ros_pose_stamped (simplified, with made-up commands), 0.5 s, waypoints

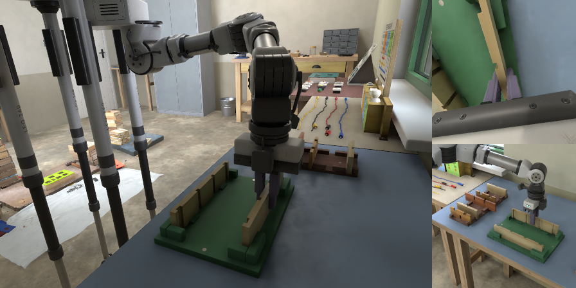R 580 -490 45, -1 0 -100, 92 -39 -1, 11. Base. Camera 520 -923 320, -6 94 -35, 100 5 -4
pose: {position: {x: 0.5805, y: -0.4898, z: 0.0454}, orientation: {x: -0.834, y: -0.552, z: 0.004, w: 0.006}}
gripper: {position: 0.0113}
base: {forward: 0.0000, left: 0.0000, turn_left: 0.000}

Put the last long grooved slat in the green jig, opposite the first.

pose: {position: {x: 0.5810, y: -0.4909, z: 0.0348}, orientation: {x: -0.836, y: -0.548, z: 0.002, w: 0.001}}
gripper: {position: 0.0003}
base: {forward: -0.0006, left: -0.0001, turn_left: 0.000}
